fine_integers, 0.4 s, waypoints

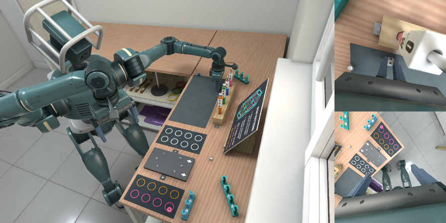R 416 -17 1100, 0 0 -100, 0 -100 0, 110. L 216 625 786, 0 0 -100, 53 -85 0, 15. Base. Camera 955 -133 1638, -63 35 -69, 59 80 -13
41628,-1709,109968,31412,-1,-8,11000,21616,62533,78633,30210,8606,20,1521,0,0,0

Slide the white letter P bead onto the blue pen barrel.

41606,-1733,109997,31414,7,-10,11000,22965,59325,89748,30075,8450,433,0,-9,2,1
